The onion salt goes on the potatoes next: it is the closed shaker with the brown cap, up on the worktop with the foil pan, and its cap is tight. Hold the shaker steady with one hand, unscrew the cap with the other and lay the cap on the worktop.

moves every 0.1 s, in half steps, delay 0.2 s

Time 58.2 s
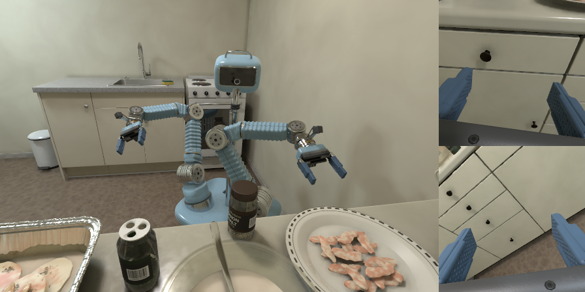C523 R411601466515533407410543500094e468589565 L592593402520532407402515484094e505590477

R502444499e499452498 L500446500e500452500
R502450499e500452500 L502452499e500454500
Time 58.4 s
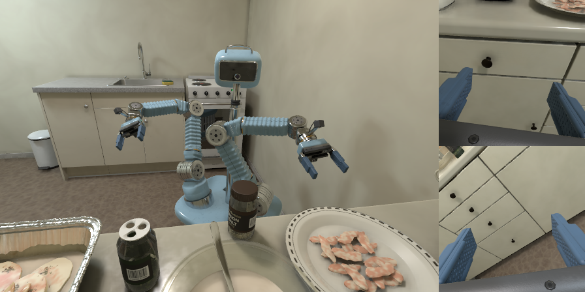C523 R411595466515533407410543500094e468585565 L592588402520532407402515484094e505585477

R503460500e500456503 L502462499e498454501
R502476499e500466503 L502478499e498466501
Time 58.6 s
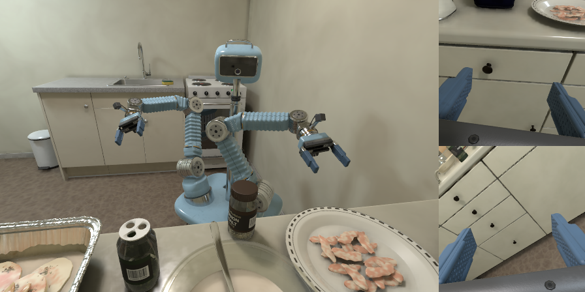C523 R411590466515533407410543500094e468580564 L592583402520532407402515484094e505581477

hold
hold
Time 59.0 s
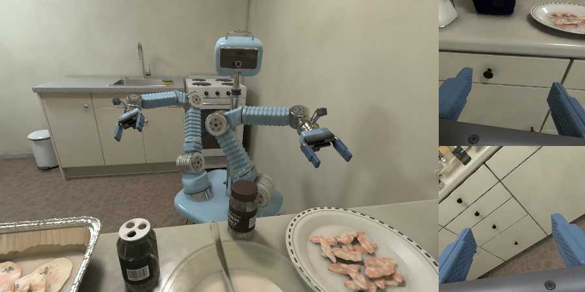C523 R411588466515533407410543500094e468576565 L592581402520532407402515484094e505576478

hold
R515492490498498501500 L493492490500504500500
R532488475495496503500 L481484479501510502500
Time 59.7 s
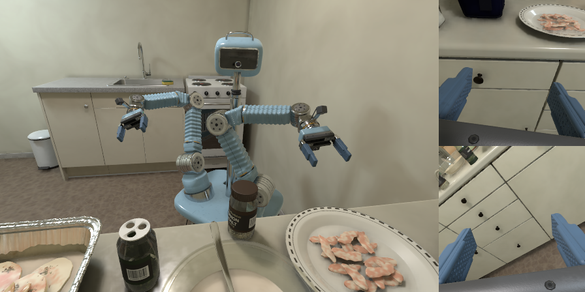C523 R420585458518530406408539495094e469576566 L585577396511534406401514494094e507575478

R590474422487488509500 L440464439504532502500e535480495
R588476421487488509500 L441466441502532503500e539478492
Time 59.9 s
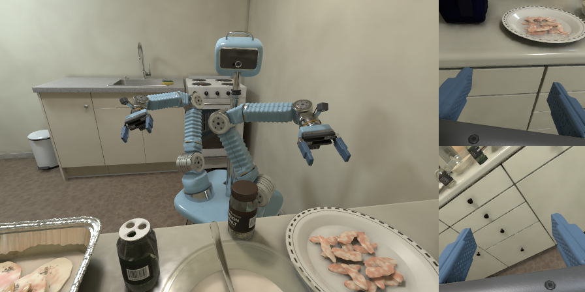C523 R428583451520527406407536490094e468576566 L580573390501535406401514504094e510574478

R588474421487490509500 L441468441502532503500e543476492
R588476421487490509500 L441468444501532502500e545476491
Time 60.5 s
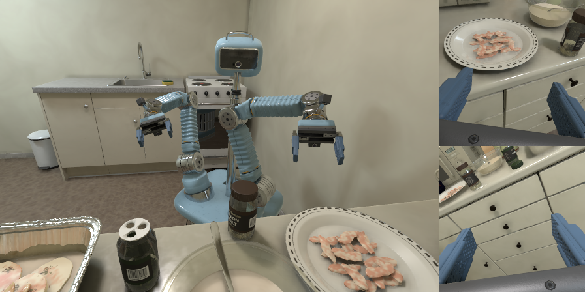C523 R453577427528519406406526477094e459572559 L562565374471539413407511536094e522567474

R582480415489490508500 L447476452502532503500e551480469
R584482414489490508500 L449478452502532503500e553480465
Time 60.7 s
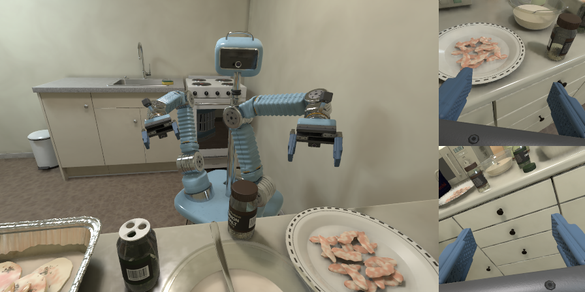C523 R461575419531516406406522473094e455570553 L556563368462540417411510545094e527565472

R581482411489490508500 L448478454504532502500e554482462
R580484412489492508500 L451480454504532502500e555484456
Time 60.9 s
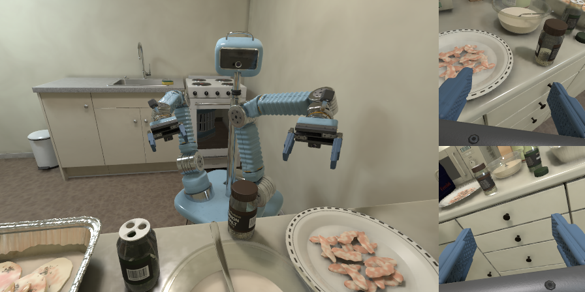C523 R469574411534514407407519469094e450567545 L551561364453540422417508555094e532563468

R577486411490492507500 L452482456502532503500e554488452
R577488411490492507500 L453482457502532503500
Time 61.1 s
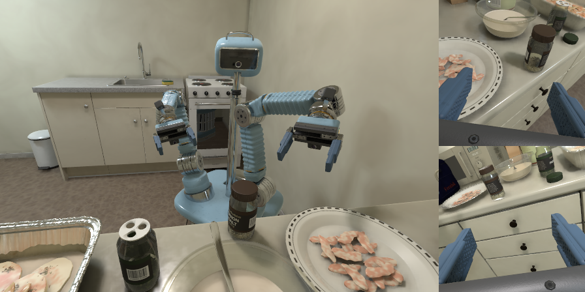C523 R476572402536512408407515465094e447565536 L546559359444542428423507563094e537561464

R573488409490492507500 L452482460502530503500
R570488409490492507500 L452484460504530502500
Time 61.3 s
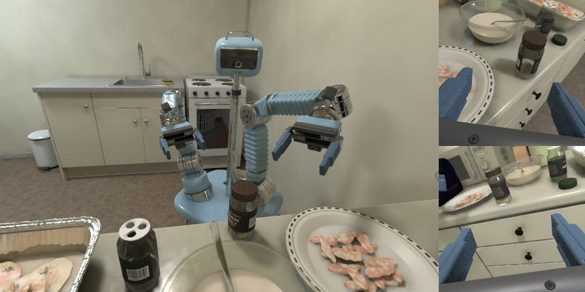C523 R484572393539510408408512462094e446563526 L541558355436542435430506572094e542560459

R569490407490492507500 L452486460504532502500
R568492406492494506500 L455488461504532502500
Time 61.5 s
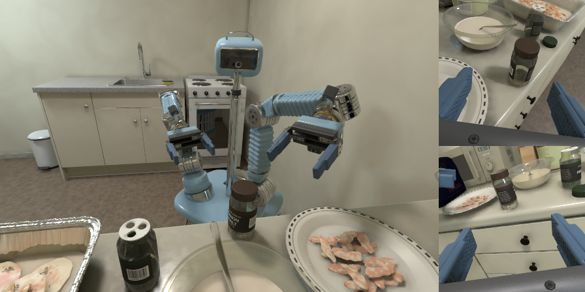C523 R491571384541508409409508460094e446563515 L536556351430542442438504578094e548560453

R566494402491494504500 L455490463502532503500
R561496403491494504500 L456490465502530503500
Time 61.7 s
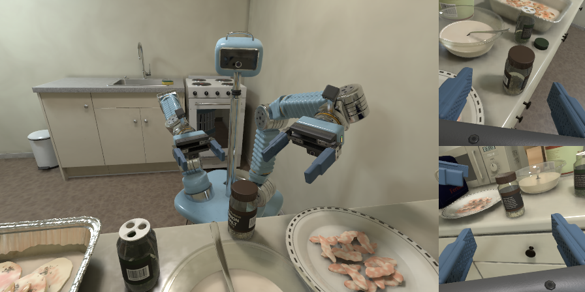C523 R497571375543507410410505457094e448563504 L532556346424543451447502585094e555560446

R552498414492496503500 L462490470502528503500
R543498428495496503500 L471488479501522502500
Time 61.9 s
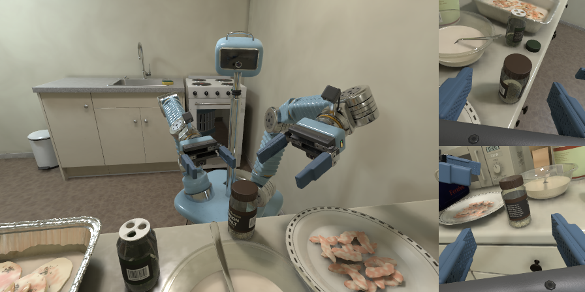C523 R504571366545505411411503455094e452564494 L527555343419543460456501590094e563562439

R529498448495498503500 L481490487501516502500
R513498464 L484492492500510500500
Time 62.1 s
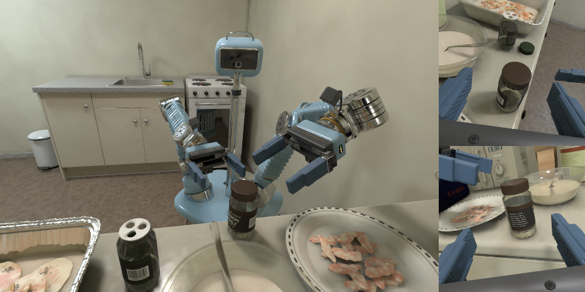C523 R509571358546505411411501454094e454566486 L524554340416543467464500593094e571566431

R508496484 L492494496
L496496501498502501500
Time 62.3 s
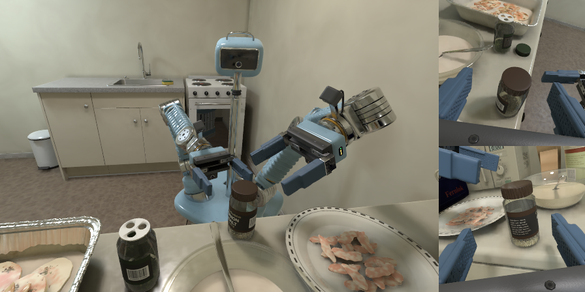C523 R510572354546504411411500454094e455567481 L523554339414543471467499595094e576569425

hold
hold
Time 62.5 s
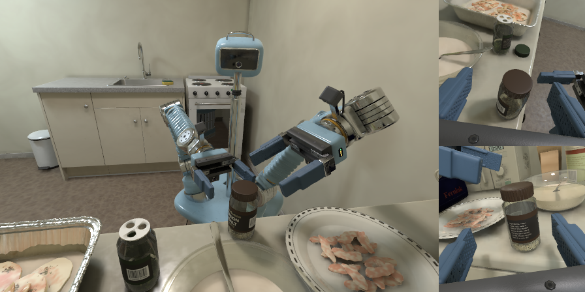C523 R511571353546504411411500454094e456568481 L522554339414542471468500595094e577569424

R498496501
L500496503
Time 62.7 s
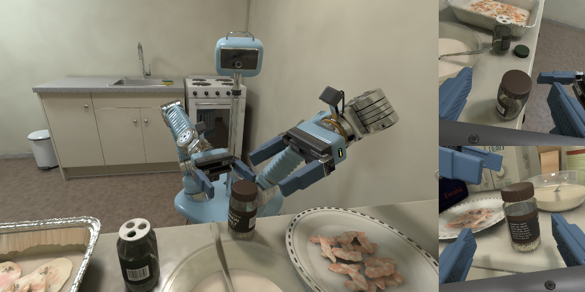C523 R511571353546504411411500454094e456567481 L522554339414542471468500595094e577569424

hold
hold
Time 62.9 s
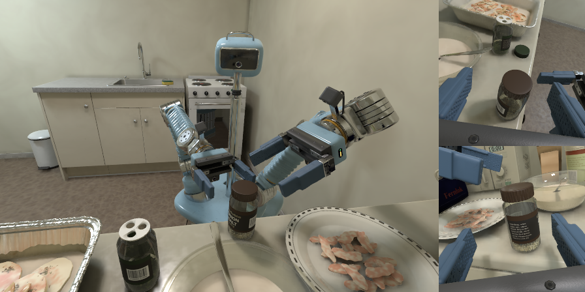C523 R511571353546504411411500454094e456568480 L522554338414542471468500595094e577569424

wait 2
R501494504 L499494506
R500494507
R499494506 L499494506
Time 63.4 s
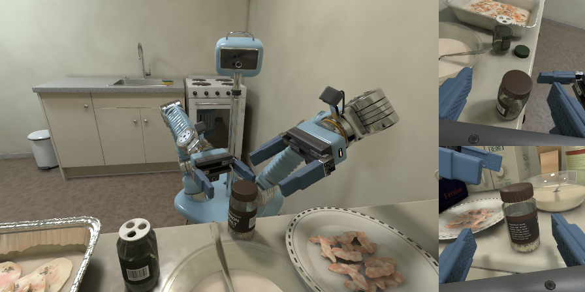C523 R511571353546504411411500454094e456568480 L522554338414542471468500595094e577569424

hold
hold
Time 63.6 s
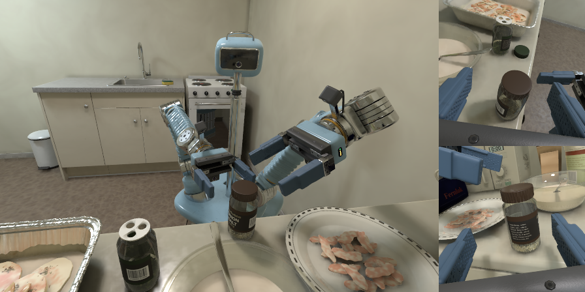C523 R511571353546504411411500454094e456567481 L522554339414542471468500595094e577569424

R500502493499498498500 L491502504501500494500
R501506480497496500500 L481506504504500488500
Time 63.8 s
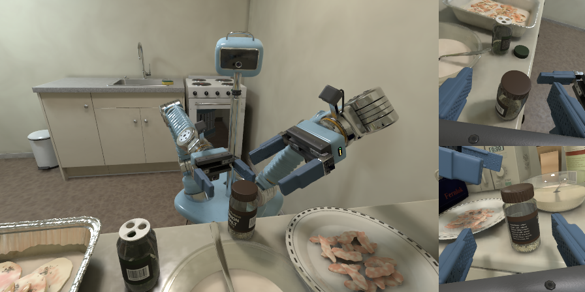C523 R511571353546504411411500454094e456568481 L522553339414542471468500595094e577569424

R504514460496496498500 L467514501506500481500
R507514451496498498484 L463520499509500474478
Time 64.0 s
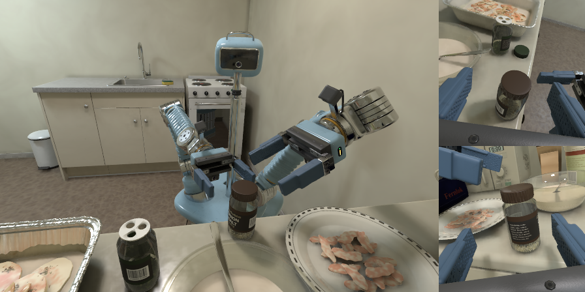C523 R511571352547503412412500453094e455569478 L521554339415544471468500595094e577570423

R515514448496498498500 L464524501509502471500
R515508452496498498500 L471524501509500474500
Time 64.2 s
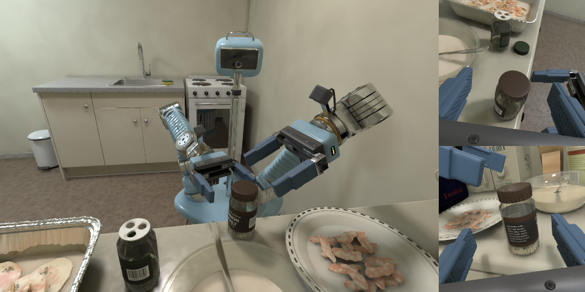C523 R511573348548502412412500452094e456571474 L518556339418550473468500595094e576572419

R516506460 L478522501508500477500
R515502470499498498500 L487518502506500481500
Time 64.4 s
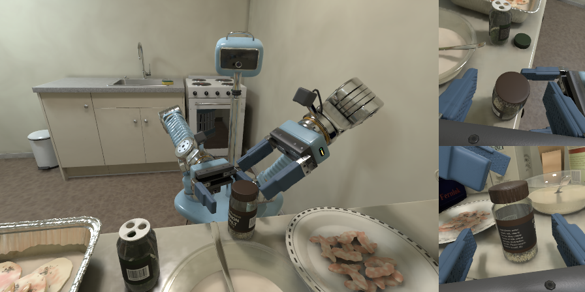C523 R513575343548501413413500452093e457574468 L515559338423559475469500595072e573574413

R511500478 L491512501504500485500
R507498485 L494506502503500490500
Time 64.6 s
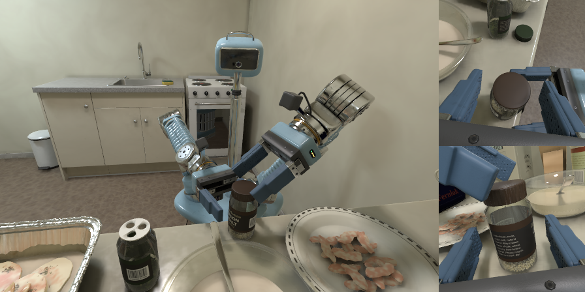C523 R514576339549500413413500451078e458576464 L513561338428565476469500595072e570575410

L497500502501500494500
hold
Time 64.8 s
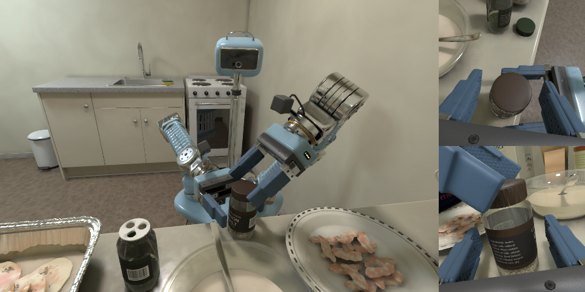C523 R515576336549500413413500451078e457578462 L512562338431569477469500595072e568575409

R500496503 L501496504
hold
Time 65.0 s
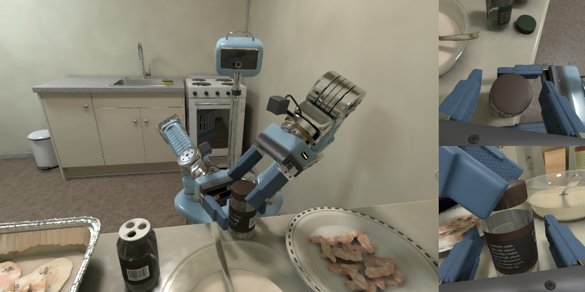C523 R516576336549500413413500451078e457579461 L512563338432570478469500595072e567575408

hold
hold
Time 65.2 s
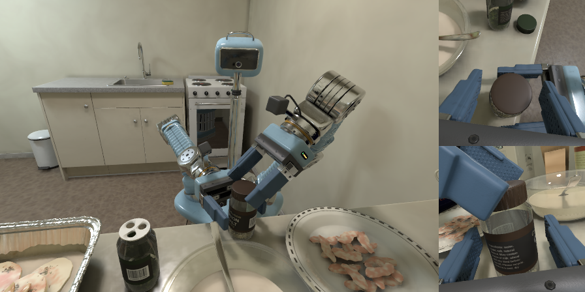C523 R516576336549500413413500451078e457579461 L512563338432570478469500595072e568575408

R500498503500500500460 L500498503500500500460
R500498503500500500460 L500498503500500500460
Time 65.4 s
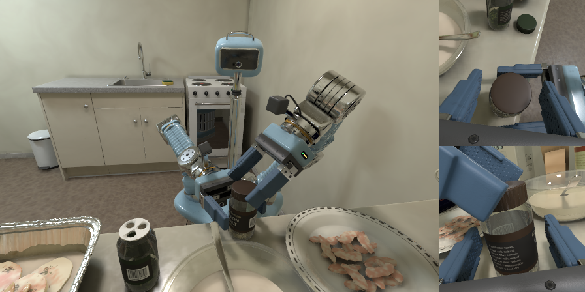C523 R516576336549500413413500451078e457579461 L512563338432570478469500595072e568575408

R500498503498500501460 L500496503500500500460
R500496503498500501460 L498496504500500500460
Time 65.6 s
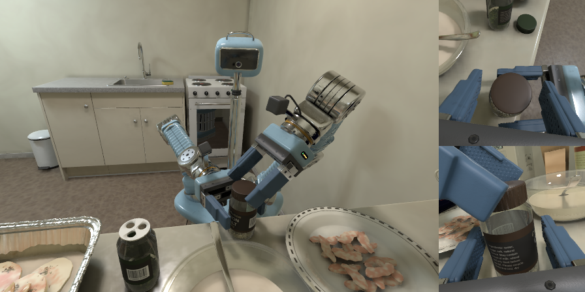C523 R516576335549500413413500451057e457579461 L512563338432570478469500595058e568575408

R501496504500500500490 L500496503500500500490
R501496504500500500490 L500496503500500500490
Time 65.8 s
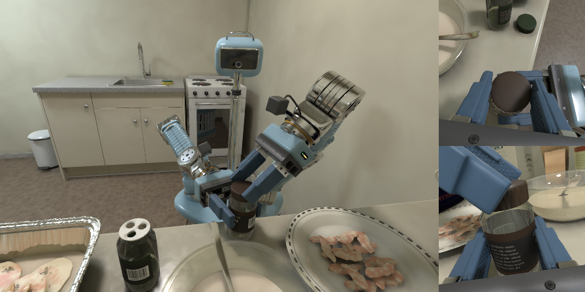C523 R516576335549500413413500451052e457579461 L512563338432570478469500595047e568575408

R501496504498500501490 L500496503500500500490
Le496496505
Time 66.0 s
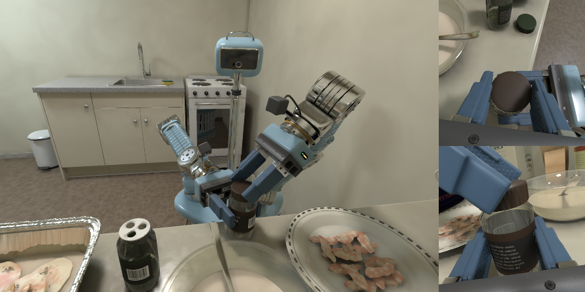C523 R516576336549500413413500451052e457579461 L512563338432570478469500595047e567575408

hold
Le488490511
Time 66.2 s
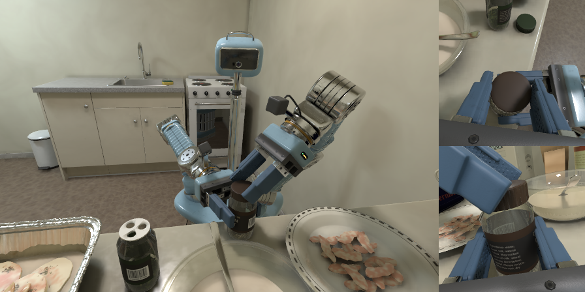C523 R516576336549500413413500451052e457579461 L512563338432570478469500595047e567575408

hold
Le485490513
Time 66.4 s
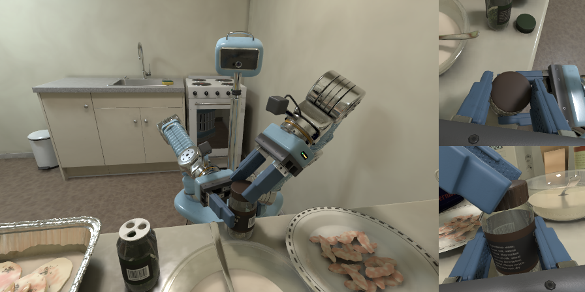C523 R516576336549500413413500451052e457578462 L512563338432570478469499595047e567574409

hold
Le483492510
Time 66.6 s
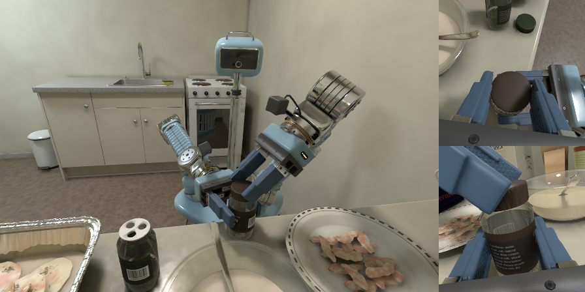C523 R516576336549500413413500451052e457578462 L512563338432570478469499595047e566573411

hold
Le483494507
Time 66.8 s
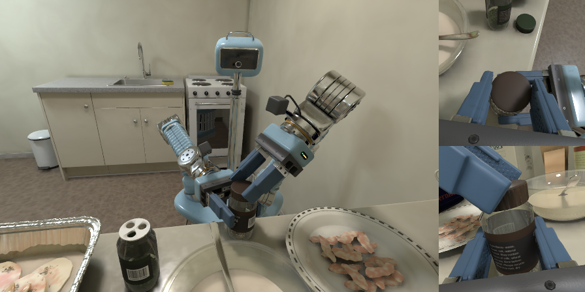C523 R516576336549500413413500451052e457578462 L512563338432570478469499595047e564572412

hold
Le483494507
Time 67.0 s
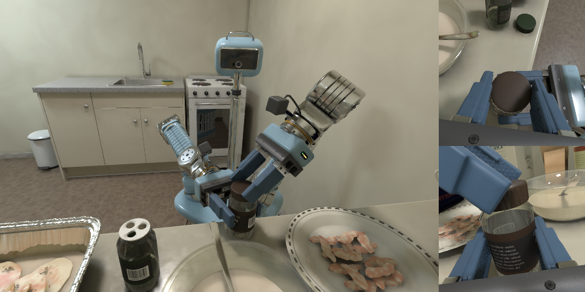C523 R516576336549500413413500451052e457578462 L512563338432570478469500595047e563572412

hold
Le482496505
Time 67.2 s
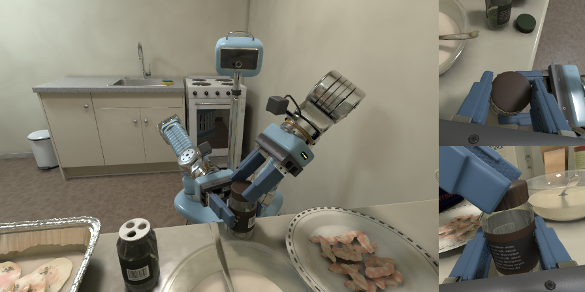C523 R516576336549500413413500451052e457578462 L512563338432570478469500595047e562571413

hold
Le481496504
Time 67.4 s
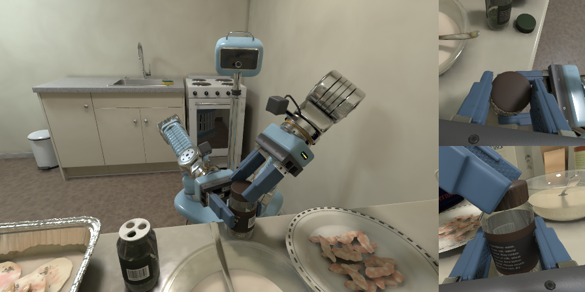C523 R516576336549500413413500451052e457578462 L512563338432570478469500595047e561571414

R500496503
Le478496503
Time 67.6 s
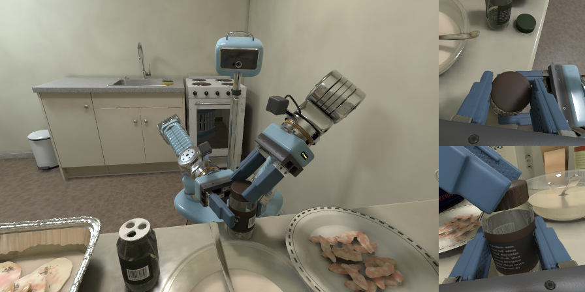C523 R516576336549500413413500451052e457578462 L512563338432570478469500595047e559570414

hold
Le477498502
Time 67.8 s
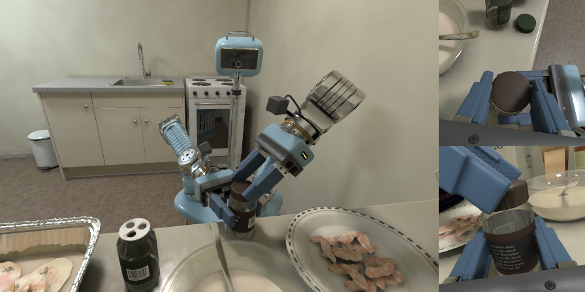C523 R516576336549500413413500451052e457578461 L512563338432570478469499595047e558570415

Le476500500
Le473500500
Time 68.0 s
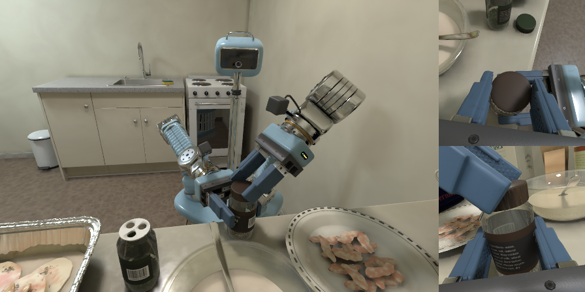C523 R516576336549500413413500451052e457578461 L512563338432570478469499595047e556569415

Le474500498
Le474500498
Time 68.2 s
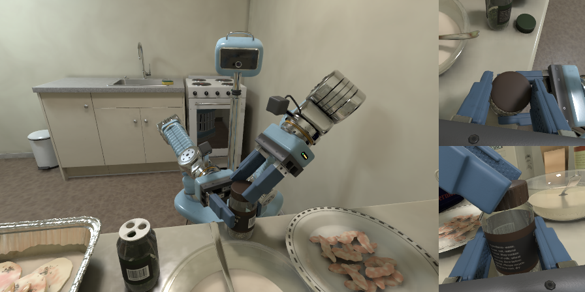C523 R516576336549500413413500451052e457579461 L512563338432570478469500595047e554569415

Le473502497
Le472504495
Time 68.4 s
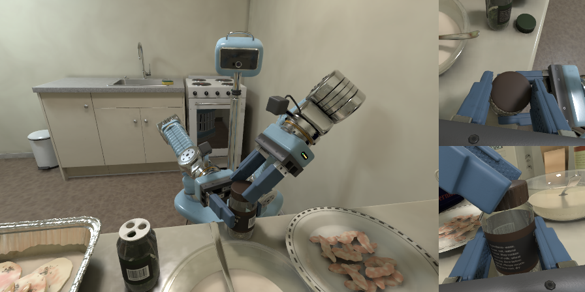C523 R516576336549500413413500451052e457578461 L512563338432570478469500595047e552569416

Le473504497
L498496501498492501500
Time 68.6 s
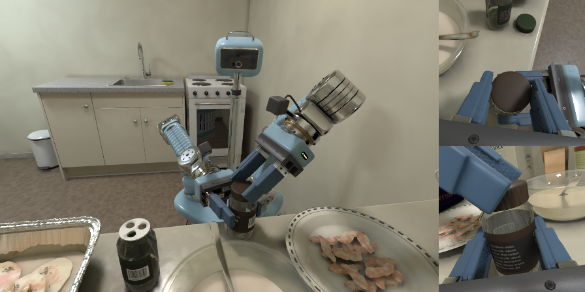C523 R516576336549500413413500451052e457579461 L512563338432570478469499595047e549569415

L500496500498484501500
L500496500500472500500
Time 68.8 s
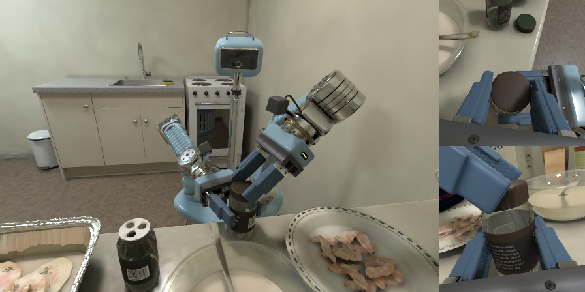C523 R516576336550500413413500450052e457578461 L512563338432570477468500595047e547569416

L501496494500460500500
L500496490500446500500
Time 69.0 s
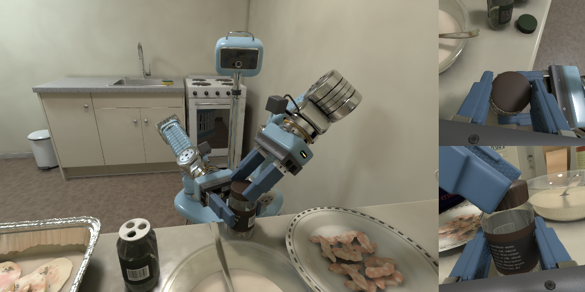C523 R516576337551500414414500449052e456579461 L512563339433570474464500593047e547567420

L502498489500436500500
L502498489498430501500
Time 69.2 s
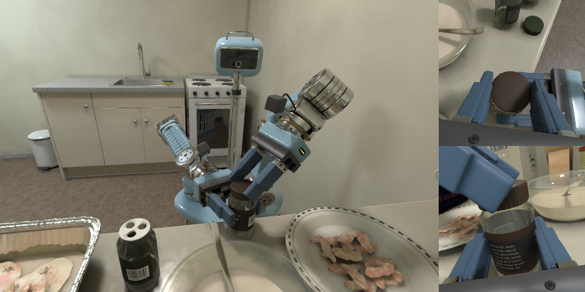C523 R516576337552499415415500448053e456579461 L512563339438570465451500587047e547564427

R499498496501506502500 L504498492497428500500
L505496494497428500500
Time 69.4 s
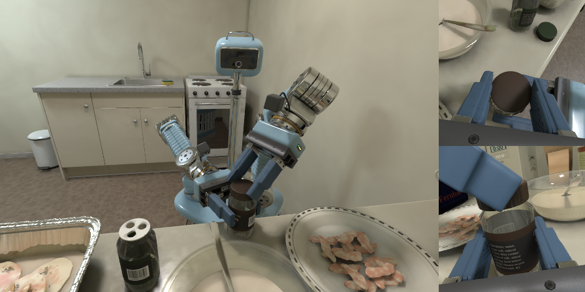C523 R516576336551499414414500449052e456579461 L512563338446570453434499575047e545562434

L506496498499432498500e400514541
L507496503500434500500
